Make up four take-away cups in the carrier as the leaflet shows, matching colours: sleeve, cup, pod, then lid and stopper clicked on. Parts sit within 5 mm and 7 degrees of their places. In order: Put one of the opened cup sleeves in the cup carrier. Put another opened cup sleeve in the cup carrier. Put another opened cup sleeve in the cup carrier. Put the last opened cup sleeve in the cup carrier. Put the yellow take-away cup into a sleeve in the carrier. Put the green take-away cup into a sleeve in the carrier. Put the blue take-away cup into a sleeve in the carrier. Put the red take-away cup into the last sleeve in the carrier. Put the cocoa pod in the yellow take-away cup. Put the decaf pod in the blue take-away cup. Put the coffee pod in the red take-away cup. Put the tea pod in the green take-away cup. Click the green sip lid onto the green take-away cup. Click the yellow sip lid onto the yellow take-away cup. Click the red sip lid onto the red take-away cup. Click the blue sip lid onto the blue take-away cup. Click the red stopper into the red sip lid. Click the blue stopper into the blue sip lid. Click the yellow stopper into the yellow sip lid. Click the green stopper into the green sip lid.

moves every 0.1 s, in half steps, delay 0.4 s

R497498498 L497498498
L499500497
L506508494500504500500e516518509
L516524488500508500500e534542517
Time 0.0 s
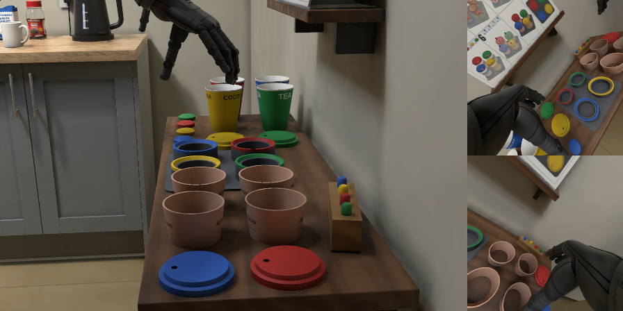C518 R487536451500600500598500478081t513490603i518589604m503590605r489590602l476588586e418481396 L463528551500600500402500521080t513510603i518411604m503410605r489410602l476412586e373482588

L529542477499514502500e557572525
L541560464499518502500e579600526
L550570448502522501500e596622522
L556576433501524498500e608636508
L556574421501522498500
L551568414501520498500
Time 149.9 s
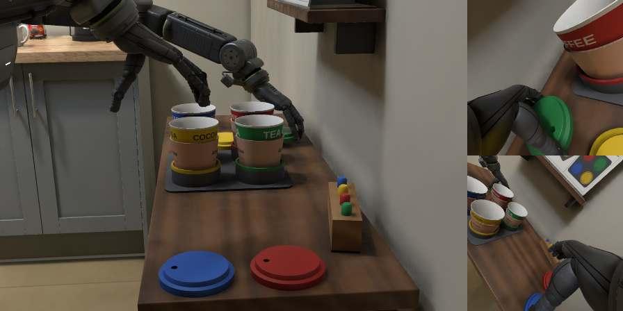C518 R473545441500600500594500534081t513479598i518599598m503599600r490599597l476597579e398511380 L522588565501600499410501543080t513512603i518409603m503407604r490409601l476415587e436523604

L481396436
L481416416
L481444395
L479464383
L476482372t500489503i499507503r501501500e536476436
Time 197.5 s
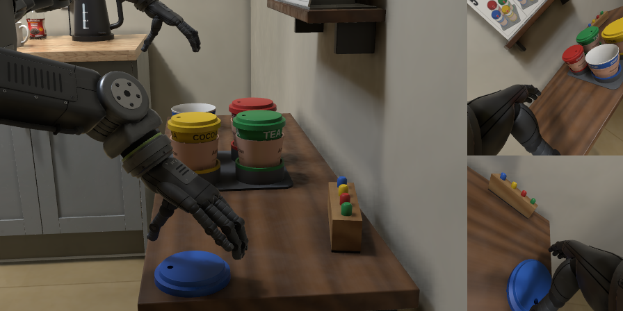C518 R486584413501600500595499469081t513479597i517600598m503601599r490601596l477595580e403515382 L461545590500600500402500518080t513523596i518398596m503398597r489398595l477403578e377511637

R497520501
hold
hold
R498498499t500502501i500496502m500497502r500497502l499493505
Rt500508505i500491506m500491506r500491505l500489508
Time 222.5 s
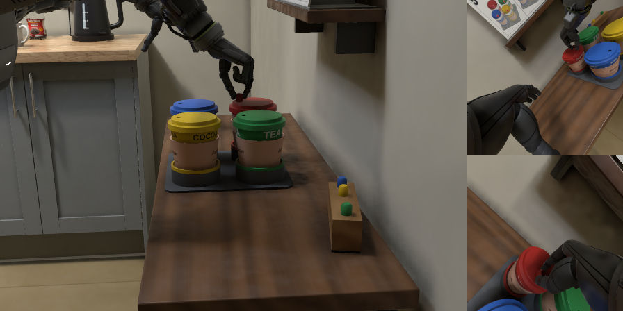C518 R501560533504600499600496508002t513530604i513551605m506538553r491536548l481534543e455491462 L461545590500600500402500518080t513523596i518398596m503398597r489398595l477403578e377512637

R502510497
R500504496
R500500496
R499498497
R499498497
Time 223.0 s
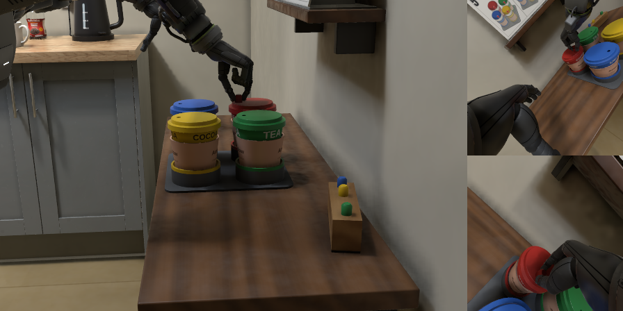C518 R501560533505600500600495508001t513530604i513551605m505538553r491536547l481535542e455492462 L460545590501600500402501518080t513523596i518398596m503398597r489398595l477403578e377512637

hold
hold
R497496496t503527487i505474487l501500500
R497494496t502522490i504478490
R499490497t502519492i504481492
R498486499t502517493i503483493
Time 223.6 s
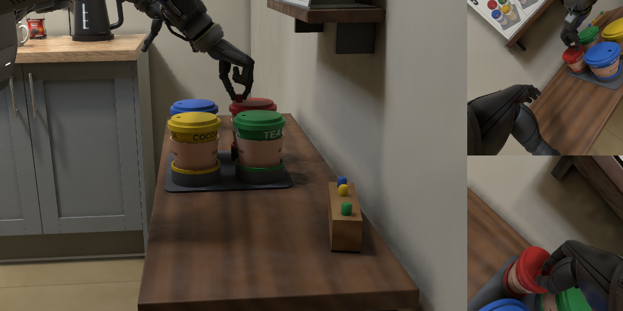C518 R501560533504600499600496508002t513530604i513551605m505538553r491536547l481535542e455491462 L461545590500600500402500518080t513523596i518398596m503398597r489398595l477403578e377512637

Rt501515494i502484494
Rt501514495i502486495
Rt501513495
Rt501513496i502487496
Rt501512496
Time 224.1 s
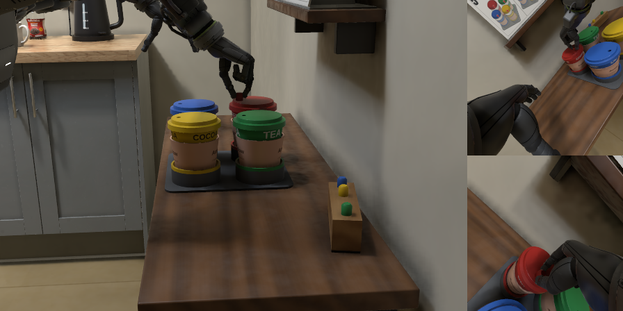C518 R501559532504600499600496508002t513530604i514551605m505538553r491536547l482535542e455491461 L461545590500600500402500518080t513523596i518398596m503398597r489398595l477403578e377512637

Ri502488496
R497502498
R498510499
R498514499t501506498i501494498
Rt500500501i500500501
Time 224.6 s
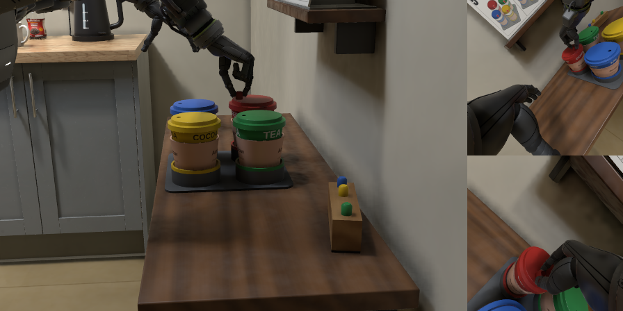C518 R501558533504600499600496508003t513529604i513551605m505538553r491536547l482535542e455490461 L461545590500600500402500518080t513523596i518398596m503398597r489398595l477403578e377512637

Rt500499500i500501500
Rt500499500i500502500
Rt500498499i500502499
Rt500497500i500503500
Rt500494500i500505500m500499504r500499503l500499503
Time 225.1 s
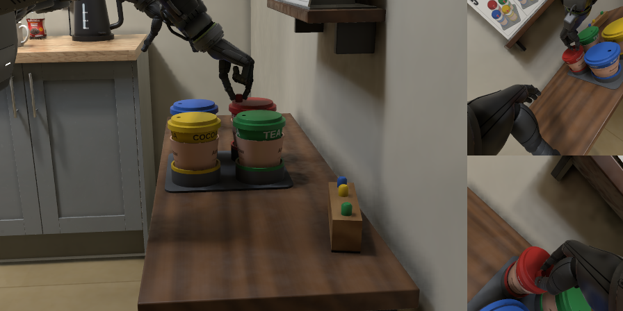C518 R501560533504600499600496508005t513528605i513552606m505538553r491536547l482535542e455491462 L461545590500600500402500518080t513523596i518398596m503398597r489398595l477403578e377512637

Ri500503500l500499502
Rm500499507r500498506l501498505
Rt500499500m500500505l500499502
Rm500500504r500500503l501498503
Rr500500502l501499502
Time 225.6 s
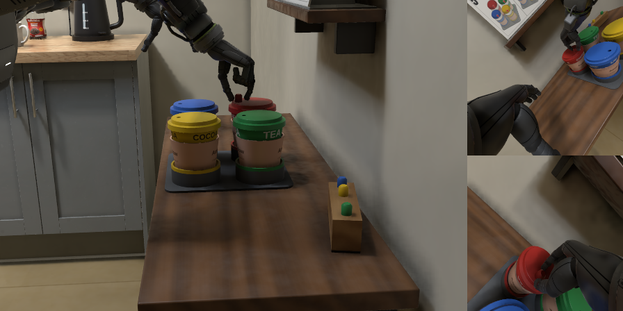C518 R501560533504600499600496508011t513523604i513557605m505537554r491535548l482535544e455491462 L461545590500600500402500518080t513523596i518398596m503398597r489398595l477403578e377512637

Rm500500502r500500502l501499502
hold
Rl500500501
Rr500500501
hold
R498488499l500501501
R500474496
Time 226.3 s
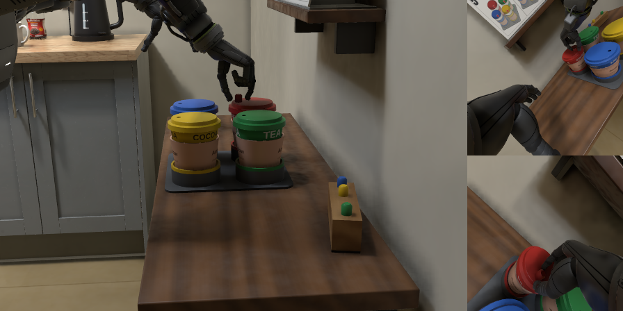C518 R501560533504600499600496508013t512521604i513557605m505536562r491534555l482532549e455491462 L461545590500600500402500518080t513523596i518398596m503398597r489398595l477403578e377512637

R504462484
R512456466500498500500
R525464436
R538476411501496498500t500498500i499502500
R548492390501494498500
R554502379t500498500i500502500
R557510374500494500500i500501500
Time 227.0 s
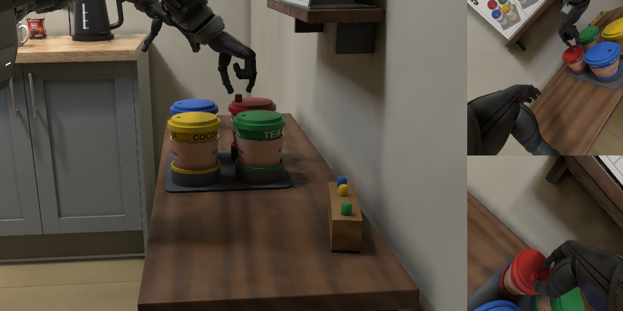C518 R502555531504600499600496508013t512521604i513557605m505536562r492534555l482533550e454489459 L461545590500600500402500518080t513523596i518398596m503398597r489398595l477403578e377512637

R556516373500494500500e488516415
R556522376500494500500
R555528377501494498500
R557538378501494498500
R556546380501494498500
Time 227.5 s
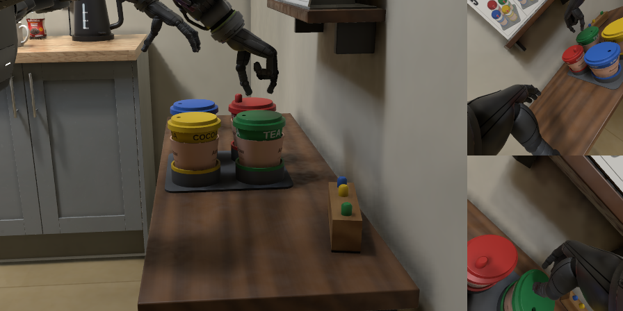C518 R512553509505600500599495512016t512519604i513560605m505536562r492534555l482533550e453489441 L461545590500600500402500518080t513523596i518398596m503398597r489398595l477403578e377512637

R558550381500494500500
R559552387500494500500
R563548396
R565542406499496497500
R556530428
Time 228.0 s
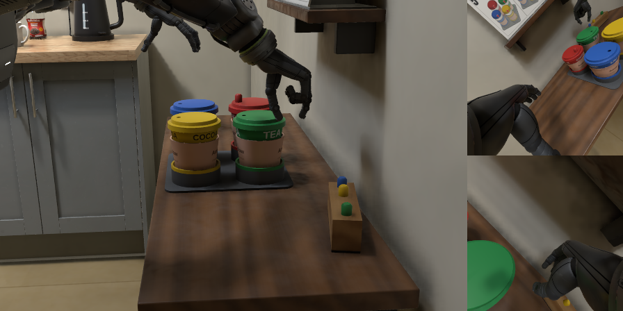C518 R524560484505600501599495516016t512519604i513560605m505536562r492534555l482533550e450495425 L461545590500600500402500518080t513523596i518398596m503398597r489398595l477403578e376512637

R545520449
R526508474
R511502488501500498500
hold
hold
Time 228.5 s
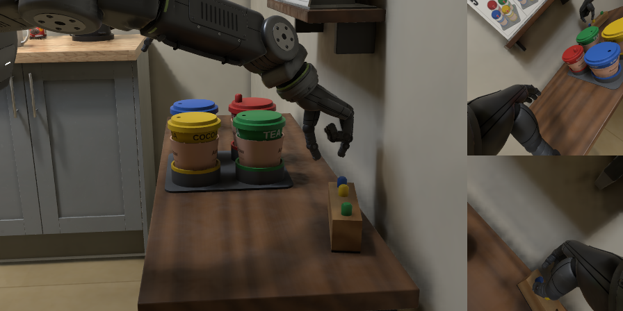C518 R537570462505600501598495520016t512519604i513560605m505536562r492534555l482533550e450505421 L461545590500600500402500518080t513523596i518398596m503398597r489398595l477403578e376512637

hold
hold
hold
R497498501
R496498503
hold
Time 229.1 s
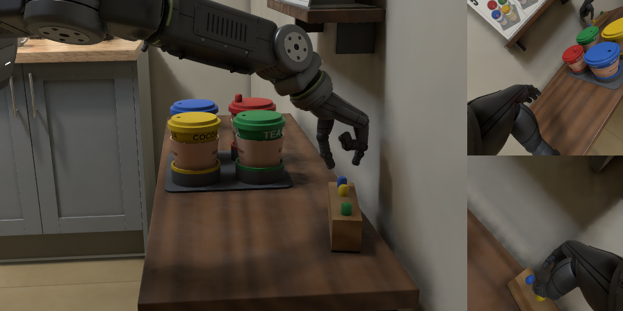C518 R541571459506600501598494520016t512519604i513560605m505536562r492534555l482533550e451508422 L461545590500600500402500518080t513523596i518398596m503398597r489398595l477403578e376512637

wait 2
R498514499
R498530499
R498540499
R498538499
R497526498
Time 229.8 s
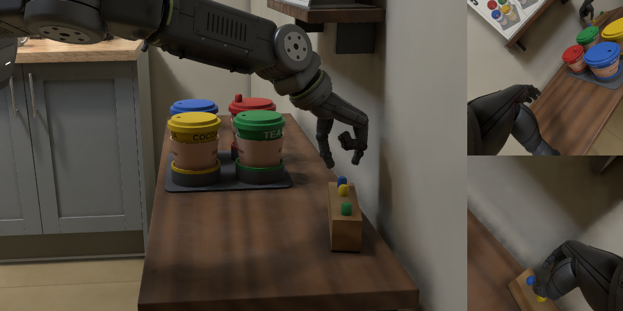C518 R541571459506600501598494520016t512519604i513560605m505536562r492534555l482533550e451508422 L461545590500600500402500518080t513523596i518398596m503398597r489398595l477403578e376512637

R498512499500500500500
hold
Rt500503500i500497500
R496498500t500505500i500495500
Ri500495500
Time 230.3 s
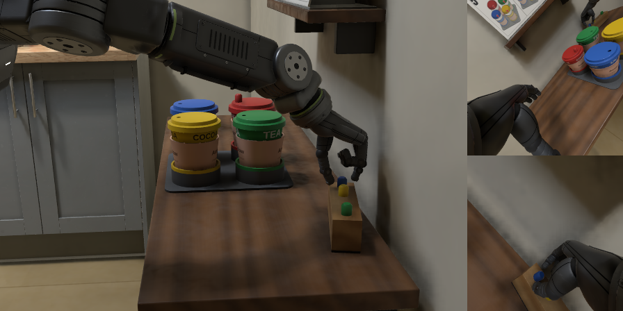C518 R541578459506600501598494520016t512519604i513560605m505536562r492534555l482533550e451511423 L461545590500600500402500518080t513523596i518398596m503398597r489398595l477403578e376512637

Rt500504500i500495500
Rt500504500i500495500
Ri500495500
Rt500504500i501494500
Rt500502500i500497500
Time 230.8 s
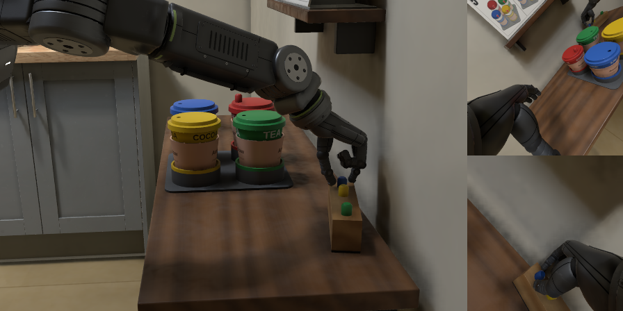C518 R541578459505600501598495520010t512523604i513555605m505536562r492534555l482533550e452512423 L461545590500600500402500518080t513523596i518398596m503398597r489398595l477403578e376512637

Rt501504499i501495498
Rt501508497i502491496m500500498r500500498l500500498
Rt501512496i502488495m500500497
Rr500500497l501500498
R498498499m500500497l501501498
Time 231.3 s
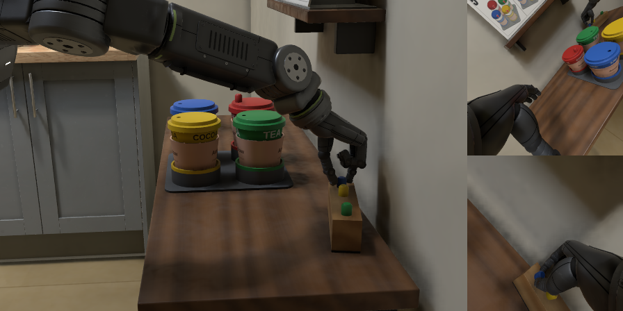C518 R541578459505600501598495520005t513526605i513551606m505536562r492534555l482533550e452512423 L461545590500600500402500518080t513523596i518398596m503398597r489398595l477403578e376512637

Rm500500497r500500498
Ri502490497r500500498l500500498
hold
Rm500500497r500500498l500500498
R498492499
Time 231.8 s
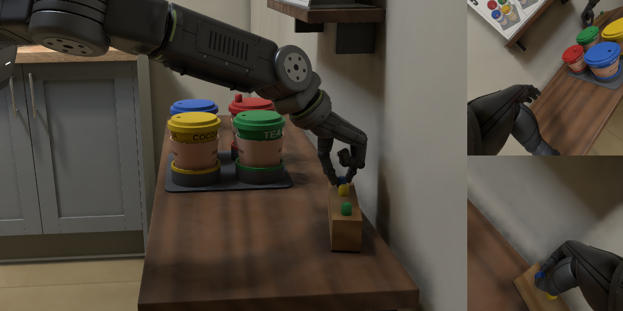C518 R541578459505600501598495520004t513527604i513549605m505537558r492534553l482534547e452512423 L461545590500600500402500518080t513523596i518398596m503398597r489398595l477403578e376512637

R498482499i501489496r500500498l500501498
R497464498
R496446500t502511496m500501499r500501498l500501498
R491432500e492462491
R483428502e489458487
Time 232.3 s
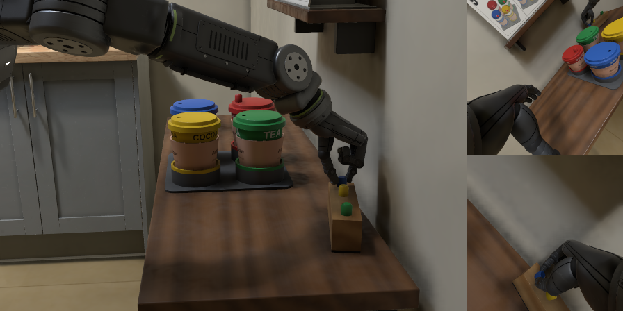C518 R541578459505600501598495520003t512527604i514550605m505537555r492534550l482534545e452512423 L461545590500600500402500518080t513523596i518398596m503398597r489398595l477403578e376512637

R465432513e485452482
R444438526m500500499r500501499
R423442544
R408448561
R401452573
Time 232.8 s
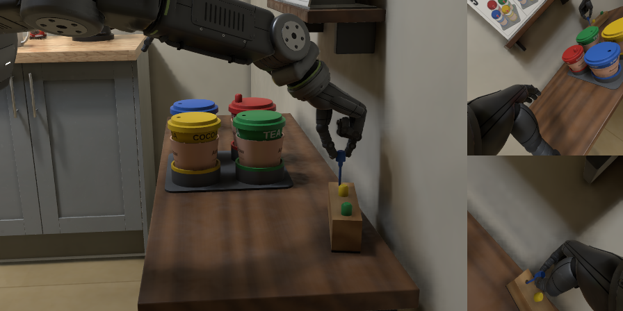C518 R540566460506600501598494520004t513527604i513550605m506538553r492535548l482535543e450506421 L461545590500600500402500518080t513523596i518398596m503398597r489398595l477403578e376512637

R400456579
R401460582
R402462585
R403464587
R403466590e502458533
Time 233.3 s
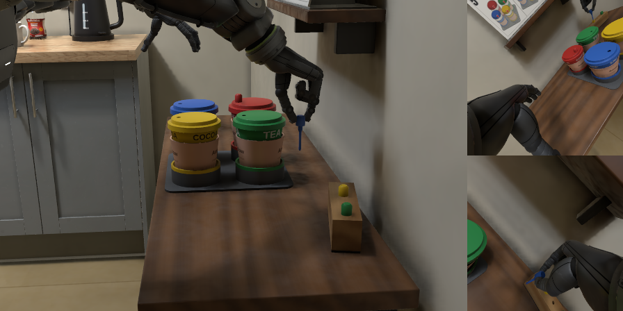C518 R523555471506600501598494520004t513527604i513550605m506538553r492536547l482535543e444495415 L461545590500600500402500518080t513523596i518398596m503398597r489398595l477403578e376512637

R405470591
R408476595
R412482595
R417492591
R431498578
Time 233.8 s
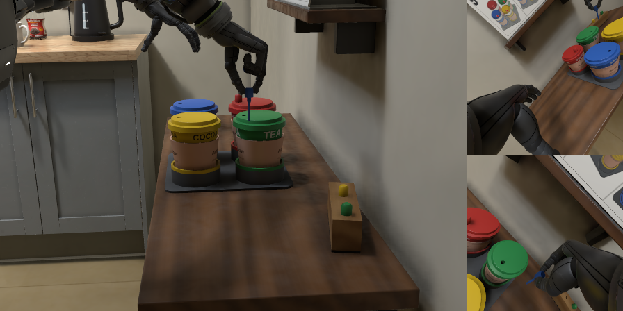C518 R503547489506600501598494520004t513527604i513550605m506538552r492536547l482535543e443487418 L461545590500600500402500518080t513523596i518398596m503398597r489398595l477403578e377512637

R446504559
R465504538
R480504519
Rt500507499i501493498
Rt500504500i501496499m500500501r500500501l500500501
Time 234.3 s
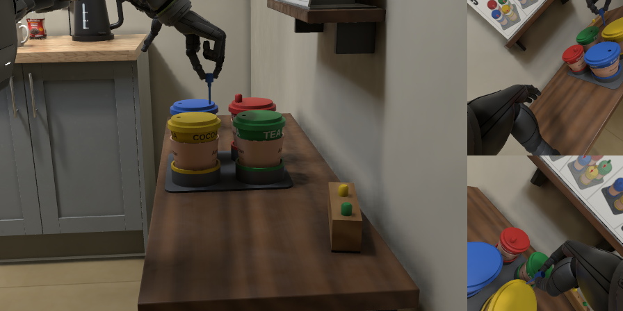C518 R487545508506600500598494520004t513527604i513550605m506538552r492536547l482535543e446480430 L461545590500600500402500518080t513523596i518398596m503398597r489398595l477403578e377512637

Rm500500502
Rt501505499m500500503r500500502l500499502
hold
hold
R497498496
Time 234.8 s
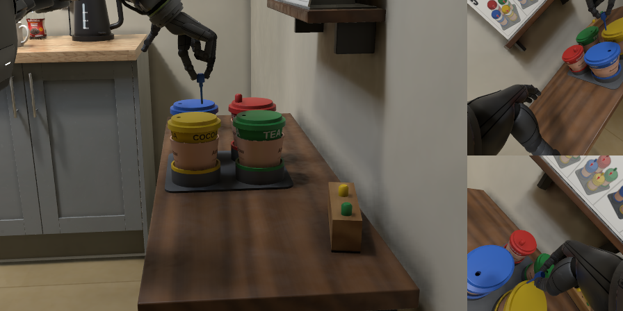C518 R484545512505600501598495520005t513526605i513550605m506538553r492536547l482535543e447480435 L461545590500600500402500518080t513523596i518398596m503398597r489398595l477403578e377512637

R498498495
hold
hold
hold
R491496508
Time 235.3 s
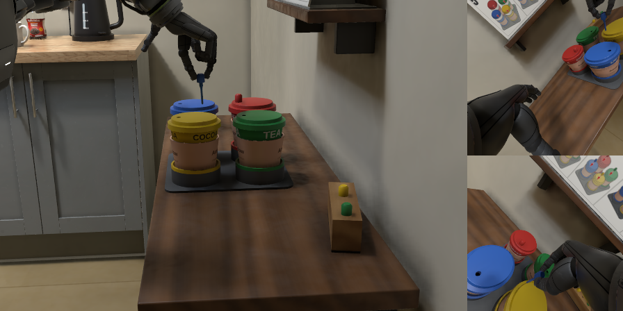C518 R484545512505600501598495520005t513527605i514550605m506538555r492536549l482534545e447480435 L461545590500600500402500518080t513523596i518398596m503398597r489398595l477403578e377512637

R483494522e502488524
R469492542502500501500e503484543
R458490559
R451492571
R450496573502500501500t500506498i500494498
R457510561503500502500t501508498i501493498
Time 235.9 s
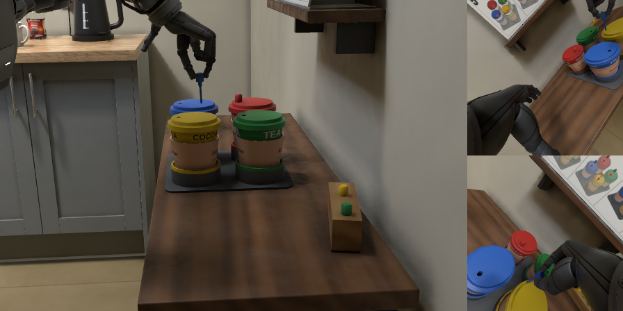C518 R483545513505600501598495520005t513527605i514550605m506538555r492536549l482534545e447479436 L461545590500600500402500518080t513523596i518398596m503398597r489398595l477403578e377512637

R466522545t501509497i501492497m500500499r500500499l501501499
R478530527t501510497i502490497m500500498
R489530512t500508497i501492497r500501498
R496526503t500504499i500495499r500500499
R497520498m500500501r499500500
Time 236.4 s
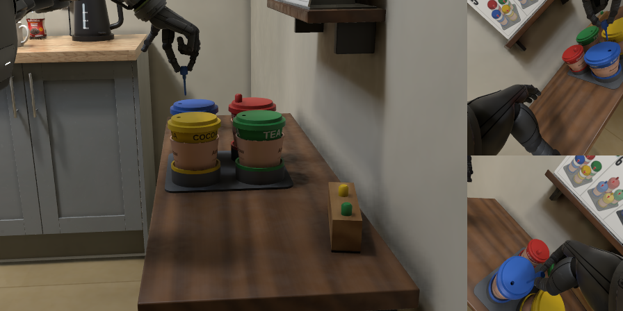C518 R474544527505600502598495520004t513527604i513550605m506538555r492536549l482534545e448476449 L461545590500600500402500518080t513523596i518398596m503398597r489398595l477403578e377512637

Rr500499501l500499501
R497504496m500500502r500499502
hold
R499500497
hold
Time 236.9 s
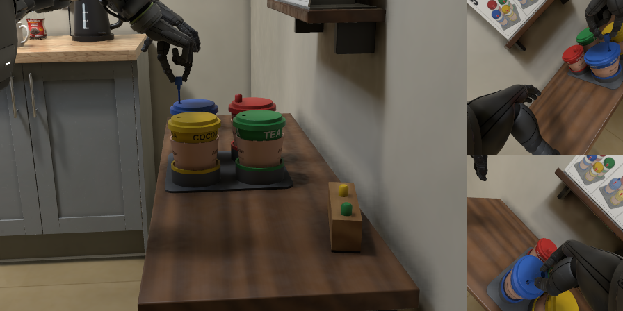C518 R471550531504600503598496520005t513527604i513550606m506538554r492536548l482535544e450479454 L461545590500600500402500518080t513523596i518398596m503398597r489398595l477403578e377511637

hold
R499518497t501510497i502491497
R499536497t501515495i502487495m500500499r500501499
R497548496i502486494m500500498r500501498l500501499
R497546498t501515495i502485494
R497536498t502515495m500500498
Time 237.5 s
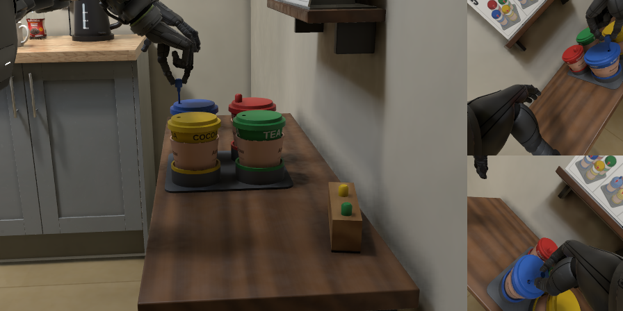C518 R471551531504600503598496520005t513526604i513550606m506538556r492535550l482534545e450480454 L461545590500600500402500518080t513523596i518398596m503398597r489398595l477403578e377512637

R499528497r500501499l500500499
R499520497
R499522497t502518493i503483493
Rt503521492i504480491
Rt503524490i505477489
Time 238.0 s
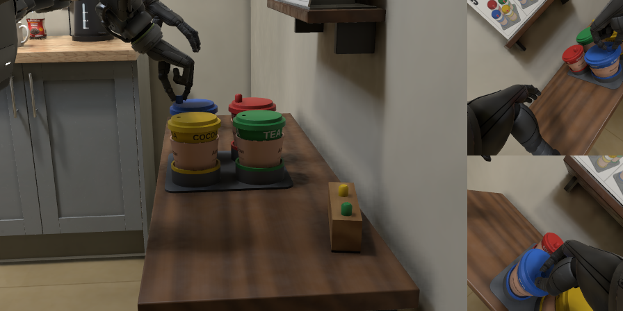C518 R471560531504600503598496520003t513527604i513549605m506538553r492536548l482535544e453484456 L461545590500600500402500518080t513523596i518398596m503398597r489398595l477403578e377512637

R500508496t503526489i505474487
R500502496t503528487i506472485
R500496496t503530485i506471483
R499494497
R497494496t504530485
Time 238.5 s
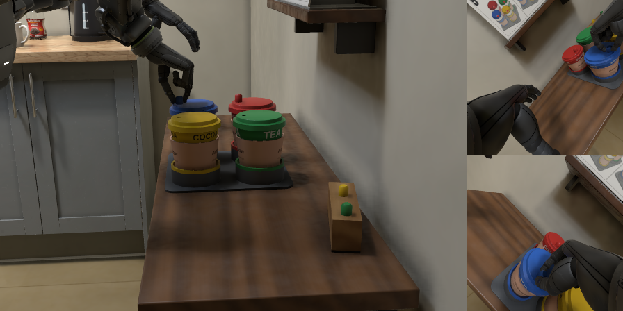C518 R471561531504600503598495520002t513528604i513549605m506538553r492537547l482535543e453485456 L460545590500600500402500518080t513523596i518398596m503398597r489398595l477403578e377511637

hold
Rt504527488i505474486
Rt502519493i503481492m500501499r499500499l500501499
Rt502514496i502486495
hold
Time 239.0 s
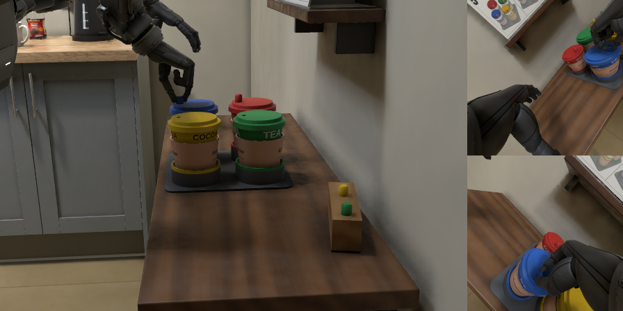C518 R471560531504600503598496520002t513528604i514548605m506538553r492537547l482535543e453485456 L461545590500600500402500518080t513523596i518398596m503398597r489398595l477403578e377512637

Rt502514495
hold
Rt502512496i502488495
R498496499t502510497i502490496
R498492499t501509498i501491497m500499501
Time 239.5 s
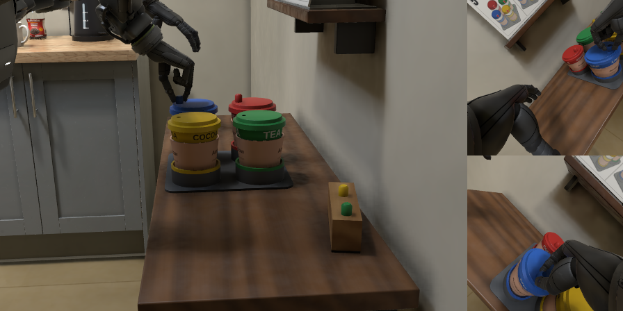C518 R471560531504600503598496520004t513528604i513549605m506539552r491536547l481536542e453485456 L461545590500600500402500518080t513523596i518398596m503398597r489398595l477403578e377512637

R498488499t501508498i501492498l501499501
R499488497t501507498i501493498r500500501
Rm500500501r500499501
R497494496m500500502r500499501l500500501
Rt500506498i501493498r500499501l500500501
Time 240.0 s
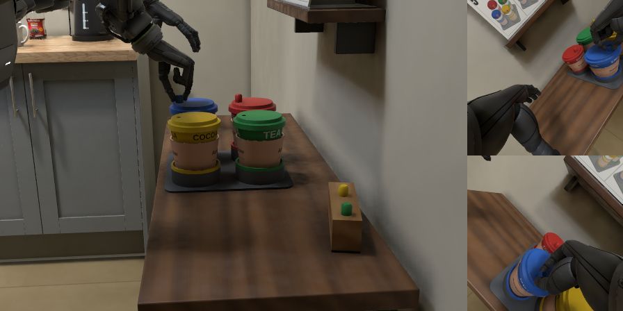C518 R471559531504600503598496520004t513527605i513549605m506538552r491536547l481536542e453484456 L461545590500600500402500518080t513523596i518398596m503398597r489398595l477403578e377512637

Ri501494498r500500501
Rr500500501l501500501
Rm500500501r500500501
R498500499
R500502500500496500500
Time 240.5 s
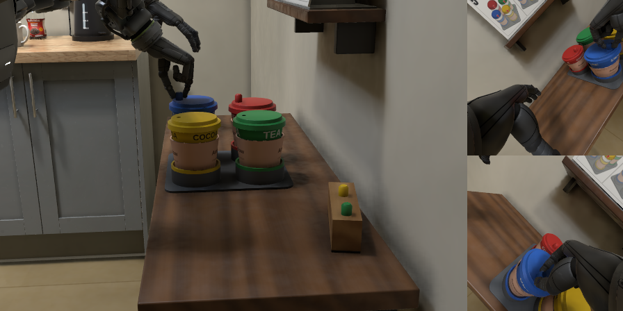C518 R471558531504600503598496520004t513527604i513550606m506537554r491535548l481535544e452484455 L461545590500600500402500518080t513523596i518398596m503398597r489398595l477403578e377512637

R500504500500494500500l500499501
R501508498500492500500
R499512497500494500500t501504499i501496499
R498510499t500501500i500498500l500501500e501502503
Rt500499500i500501500l500501499
Rt500499500i500501500
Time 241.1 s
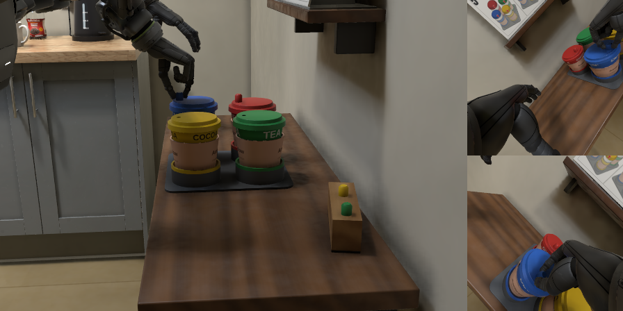C518 R471558531504600503598496522004t513527604i513550605m506537555r491535549l482534545e452484455 L461545590500600500402500518080t513523596i518398596m503398597r489398595l477403578e377512637

Rt500498500i500502500
R499500497t500498500i499503500
Rt500495500i499507500m500500501r500500501l501500501
Rm500499503l501499503
Rt500497500m500499503r500501503l500500503
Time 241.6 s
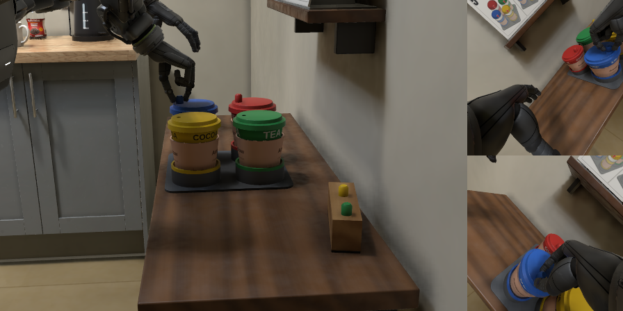C518 R472560531504600503597496524006t513525605i513551606m506538555r491535549l481535544e453484455 L461545590500600500402500518080t513523596i518398596m503398597r489398595l477403578e377512637

Rt500499500m499499503
Rm499499503r500500502l500500501
Rr500500502l500500501
Rm500500502
Rr500500501l500500501
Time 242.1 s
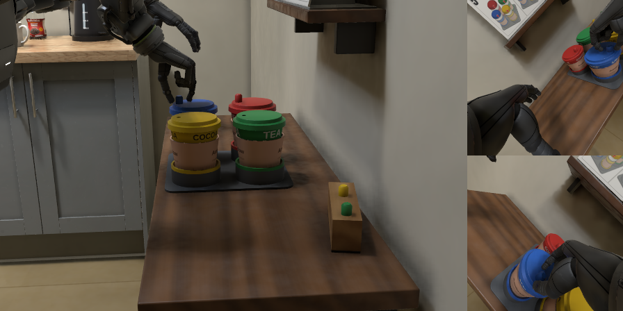C518 R472560531504600503597496524014t513521605i512558606m506537558r491535551l482534547e453484455 L461545590500600500402500518080t513523596i518398596m503398597r489398595l477403578e377512637

Rm500501501r500499501
Rm500501501
hold
R499492497r500499501
R499482497
R502468492
R511458481
R529460461500502500500
R548470440500504500500
